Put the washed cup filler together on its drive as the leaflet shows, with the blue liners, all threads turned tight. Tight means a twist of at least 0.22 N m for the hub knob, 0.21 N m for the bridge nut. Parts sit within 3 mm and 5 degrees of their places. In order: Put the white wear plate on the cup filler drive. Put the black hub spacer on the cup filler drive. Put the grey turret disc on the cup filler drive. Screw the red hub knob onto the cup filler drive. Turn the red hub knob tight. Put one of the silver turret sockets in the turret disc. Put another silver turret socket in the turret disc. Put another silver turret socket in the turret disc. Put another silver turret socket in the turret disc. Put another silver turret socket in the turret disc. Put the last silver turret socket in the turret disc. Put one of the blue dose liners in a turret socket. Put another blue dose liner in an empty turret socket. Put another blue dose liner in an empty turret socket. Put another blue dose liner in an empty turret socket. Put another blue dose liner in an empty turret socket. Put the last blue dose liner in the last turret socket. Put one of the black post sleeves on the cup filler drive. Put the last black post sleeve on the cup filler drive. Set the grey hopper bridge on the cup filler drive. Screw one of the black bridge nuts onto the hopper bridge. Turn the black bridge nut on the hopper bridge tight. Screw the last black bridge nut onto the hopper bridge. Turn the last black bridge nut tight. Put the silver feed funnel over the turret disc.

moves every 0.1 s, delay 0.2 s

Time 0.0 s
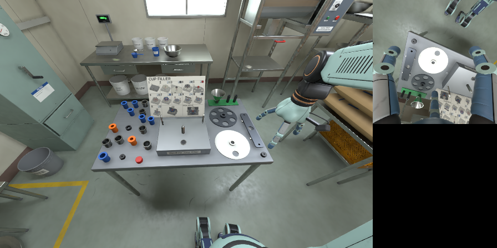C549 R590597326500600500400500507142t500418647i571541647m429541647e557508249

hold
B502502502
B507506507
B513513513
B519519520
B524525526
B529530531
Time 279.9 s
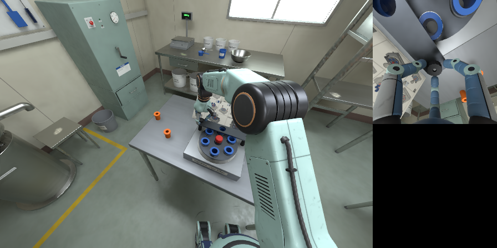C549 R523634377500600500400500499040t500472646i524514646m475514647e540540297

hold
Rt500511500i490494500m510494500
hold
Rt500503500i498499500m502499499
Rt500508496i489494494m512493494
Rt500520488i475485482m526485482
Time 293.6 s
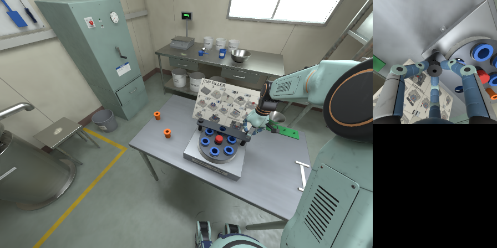C549 R584629348500600499400500508027t500478645i519510646m482510645e563521276

hold
hold
R500502500
R500504500499500500500
R500505500
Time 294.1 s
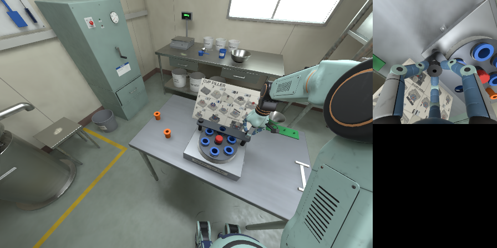C549 R584629349500600500400500508027t500478645i519510646m482510645e563521276

R500506500
R500506500
R500506500
R500506500
R500505500
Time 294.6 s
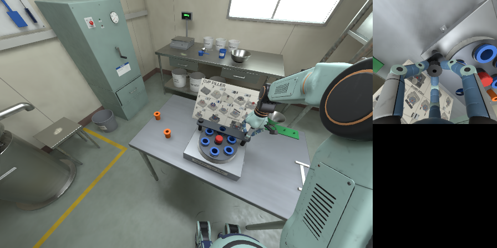C549 R584632349500600499400500508027t500478645i519510646m482510645e564522278

R500503500
Rt500508497i490494495m507497497
Rt500509497i489493495m509496497
Rt500510496i488493494m510495496
hold
R501502500501500501500
R501502500501503501500
R501502500501521501500
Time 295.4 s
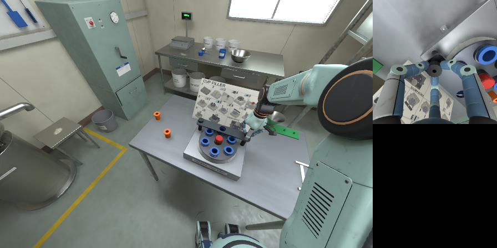C548 R584634349500600499400501508026t500478645i518510646m482510645e564523279

R501502500500541501500
R500502500500550500500
R500502500499553500500
R500502499499553501500
R500502500500553501500
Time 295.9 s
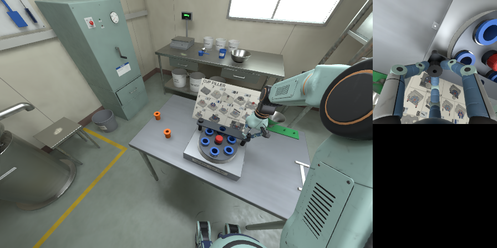C549 R584634349499600501422499562026t500479645i519510646m483511645e564522278

R500502500500553500500
R500502499499552500500
R500502500499552501500m509493496
R500502500500553501500
R499502500500552500500
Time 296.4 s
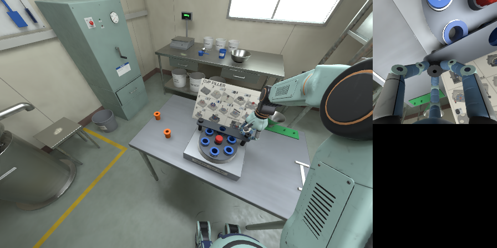C548 R584634349499600501498499600026t500479645i519510646m483511645e564522278

R499502500499552500500
R500502500499553501500
R500502500500553501500
R499502500500553500500
R499502500499553500500
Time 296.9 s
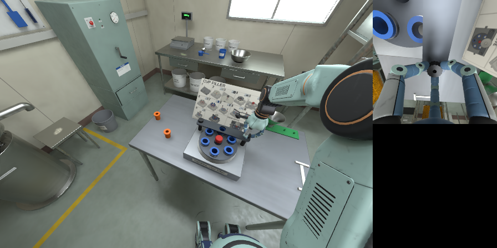C549 R584634349499600501582501557026t500479645i518510646m482510646e564522278

R499502500499552501500
R500502500500552501500
R500501500500552500500
R499501500500552500500
R499502501500553501500
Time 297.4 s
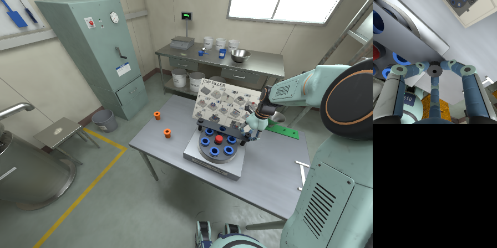C548 R584634348499600501593501464026t500479645i518510646m482510646e564522278

R500502501499553501500
R500501501499553500500
R500501501500550500500
R500501500500532500500
hold
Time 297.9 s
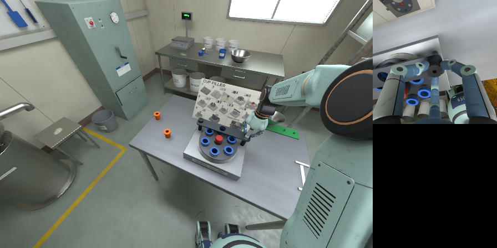C548 R584634348499600501524501403026t500479645i518511646m482510646e564522278

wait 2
Rt500505499i494496498m505496498
R500502501t500501500i499500500m501500500
Rt500498500i502501500m498501500
Rt500496500i503502500m496502500
R500501500
Rt500498500i502501500
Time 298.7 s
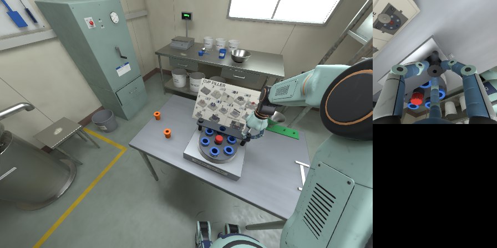C548 R584634348499600501496501400029t500478646i520512646m481511646e564522278

Rt500499500i502501500m497501500
Rt500498500i502501500m498501500
R500500500500488500500t500498501m498501501
R500500500500466500500t500498501m499501501
R500500500501451500500i501501500
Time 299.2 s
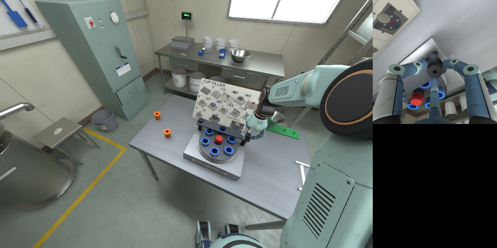C549 R584635348499600501503501400038t500473646i523514646m476513646e564522278

R500500500501446500500
R500500500500445500500
R500500500500445499500
R500500500501445499500
R500500500501445500500
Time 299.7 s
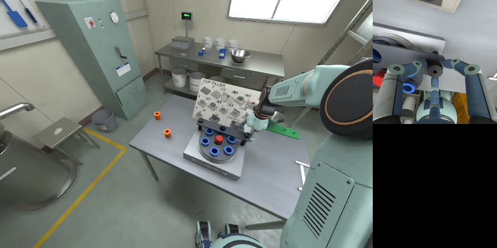C549 R584635348499600501585501447040t500472647i524514646m476514647e564522278

R501500500500445500500
R501500500500445500500
R500500500500445500500
R500500500501444500500
R500500500501444500500
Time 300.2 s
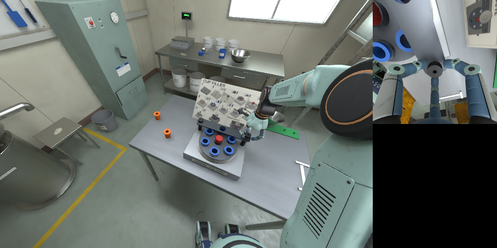C549 R584634348499600501593501536040t500472647i524514646m476514647e564522278

R500500500500445499500
R499500501500445499500
R499500501500445500500
R500500500500445500500
R501500499501445500500
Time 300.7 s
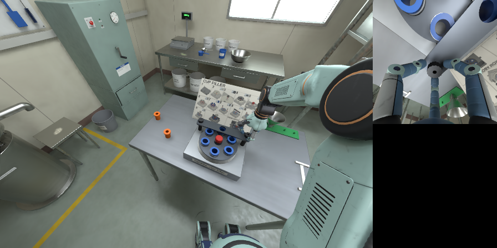C549 R584634349499600500507500600040t500472647i524514646m476514647e564523278

R500500499501445500500
R500500500500445499500
R500500501500445499500
R500500500500445500500
R500500500501444500500
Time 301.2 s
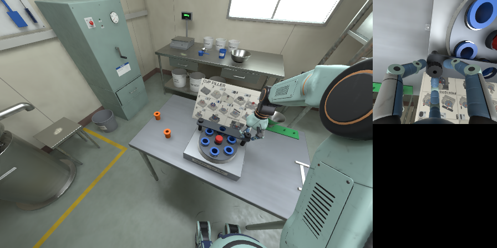C549 R584634348499600500424499565040t500472647i524514646m476514647e564523278

R500500500501445500500
R500500500501445499500
R500500500501445499500
R500500500500444499500
R500500500500445500500
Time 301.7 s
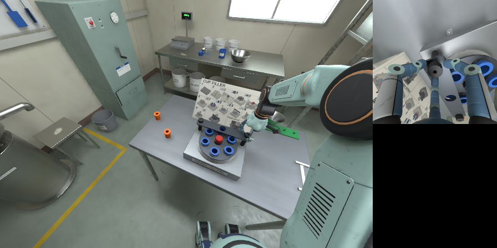C549 R584634348499600501405500468040t500472647i524514646m476514647e564523278

R500500500500458500500
R500500500500479500500
hold
hold
Rt500506500i496497501m506497500
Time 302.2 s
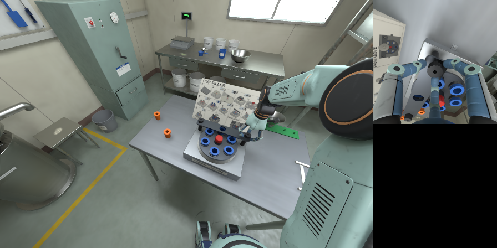C549 R584634348499600500448500414040t500472647i524514646m476514647e564523278

Rt500512500i491494501m510494500
Rt500508500i493495500m504498500
Rt500504498i495497497m506497497
Rt500507496i491495494m510494494
Rm511494495
R500499500500503500500i491495496m509495496
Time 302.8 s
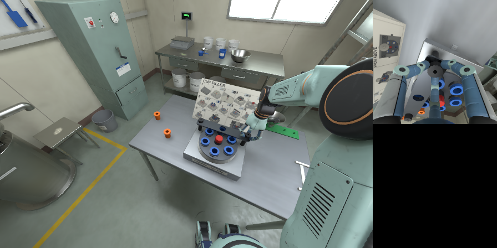C549 R584634348499600500448500415028t500479647i520511647m481511647e564523278

R500499499500523500500
R500499499500544500500
R500499499500553500500t500507497i490496496m509494496
R500499499500555500500t500508497i489495496m511493495
R500499499499556501500t500510496i488495495m512492494
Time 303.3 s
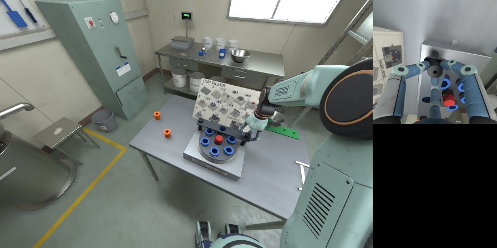C549 R584635348499600501417500444026t500479646i519510646m482511646e564522278

R500498499499556501500i488494494m513492493
R500498500499555500500
R500498499499555500500
R500498499500556501500
R500498499500555501500
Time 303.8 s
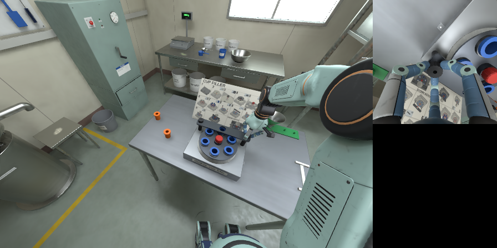C549 R584635348499600500410499543026t500479646i519510646m482510646e564523278

R500498499500555500500
R499498500499555500500
R499498500499555501500
R500498500500555501500
R500498500500556500500
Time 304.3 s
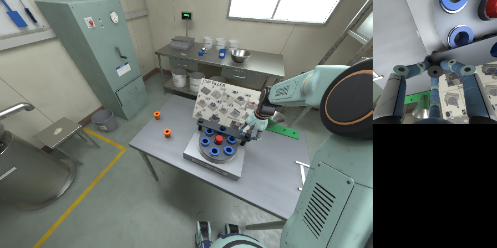C549 R584635348499600500491500600026t500480646i519511646m482510646e564523278

R499498500500555500500
R500498500500556501500
R500498500500555501500
R500498500500555500500
R500498500500556500500
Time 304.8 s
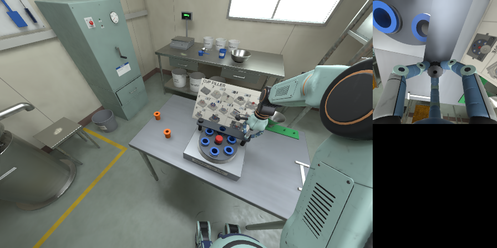C549 R584635348499600501575501566026t500480646i519510646m482510646e564522278

R500498500500556500500
R500498500500555501500
R500498500500555501500
R500498500499556500500
R500498500499555500500
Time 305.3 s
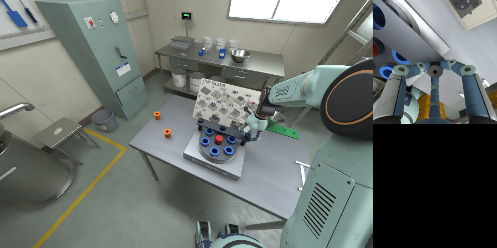C549 R584635348499600501595502470026t500480646i519510646m482510646e564522278

R500498500500555500500
R500498500500556500500
R500498500499552500500
R501498499499532500500t500510495i487495494m512492494
R501498499500512500500
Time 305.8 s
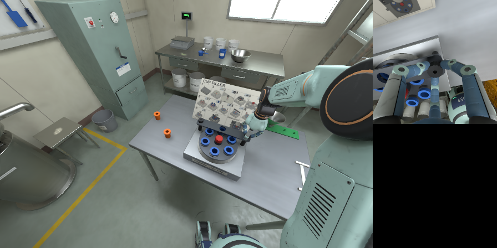C549 R584635348499600501523501403026t500480646i519510646m482510646e564522278

hold
hold
Rt500508497i491496496m510494496
Rt500503499i497499499m503498499
Rt500499500i501501500m499501500
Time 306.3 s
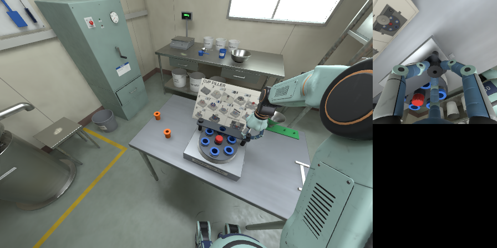C549 R584635348499600501493501400026t500479646i519511646m481510647e564522278

Rt500497500i503502500m498502500
Rt500495500i504503500m496502500
Rt500494499i505503500m495503499
R499500500t500496500i503502500m496503500
Rm498502500
R500500500500496500500
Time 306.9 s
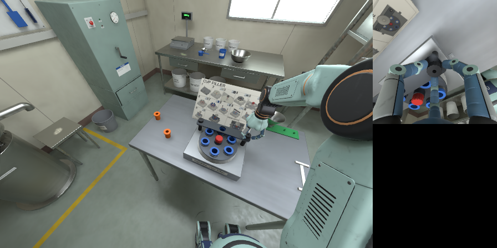C549 R584634348499600501494501400036t500474646i523513646m477512647e564522278

R500500500500477500500
R500500500500456500500
R500500500501446500500
R500500500501445500500
R500500500500445500500
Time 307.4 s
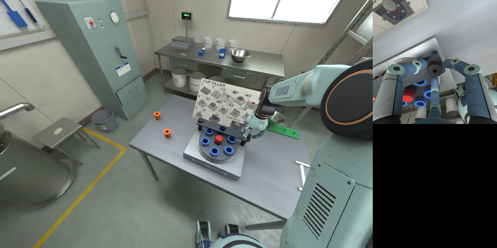C549 R584634348499600501527501404040t500472647i524514646m475514647e564522278

R500500500500445499500
R500500500501444500500
R500500500501445500500
R501500500501446500500
R500500500500444500500
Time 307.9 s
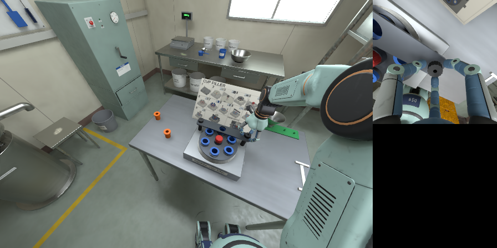C549 R584634348499600501597501475040t500472647i524514646m475514647e564522278

R500500500500444499500
R500500500501445499500
R500500500501446500500
R500500500500445500500
R500500500500445499500
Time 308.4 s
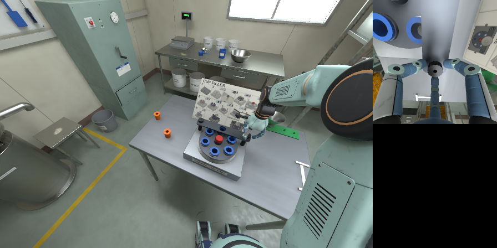C549 R584634348499600501571500570040t500472647i524514646m475514647e564522278

R500500500500445499500
R500500500500445500500
R500500500500444500500
R500500500501445500500
R500500500501445500500
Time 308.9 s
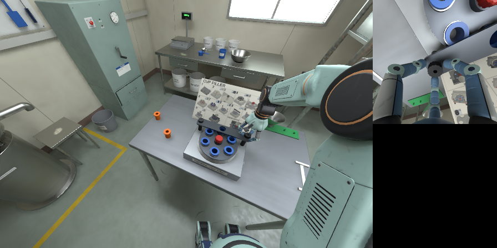C549 R584634348499600500476499597040t500472647i524514646m475514647e564522278

R500500500500445499500
R500500500500445499500
R500500500501445500500
R500500500501444500500
R500500500501444499500
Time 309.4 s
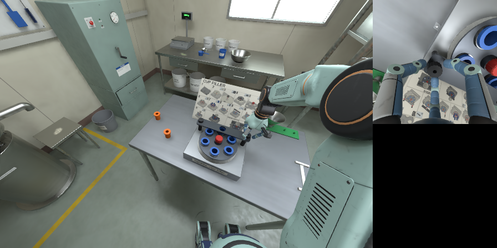C549 R584634348499600500402499520040t500472647i524514646m475514647e564522278

R500500500500444499500
R500500500500445499500
R500500500501449500500
R500500500501467500500
R500500500500488500500
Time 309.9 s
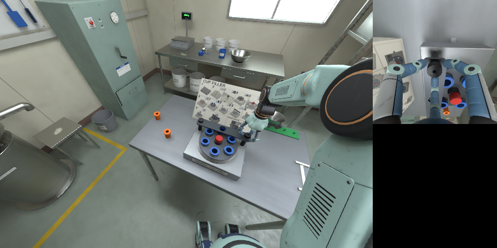C549 R584634348500600500426500433040t500472647i524514646m475514647e564522278

hold
hold
Rt500512500i490494500m510494500
hold
Rt500502499i498498499m503499499
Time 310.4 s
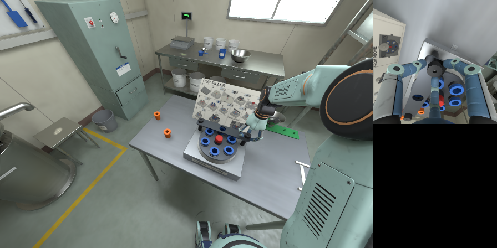C549 R584634348499600501448500414040t500472647i524514646m475514647e564522278

Rt500503497i496497497m505497496
Rt500508495i491494494m510494493
Rt500510496i489494495m512492494
R500499500500512500500m511493495
R500498500500534500500
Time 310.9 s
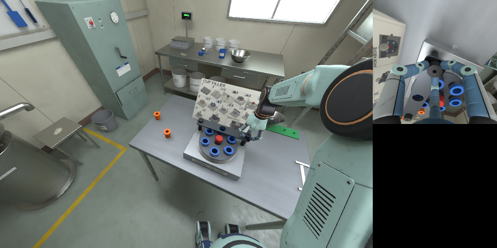C549 R584635348499600501448500415027t500478646i518510645m482511645e564522278

R500499500500550500500
R500499500499555500500m510492495
R500499500499555501500
R500499500500555501500
R500498500500556500500
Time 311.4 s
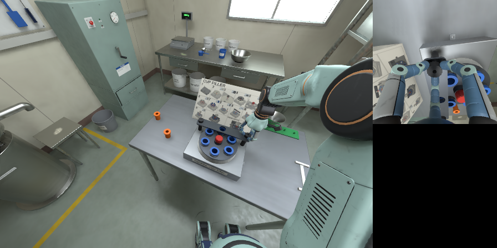C549 R584635348500600500407500463026t500479646i518510645m482511646e564522278

R500498500499555500500
R500499500499555501500
R500499500500555501500
R500498500500555500500
R500498500499555500500
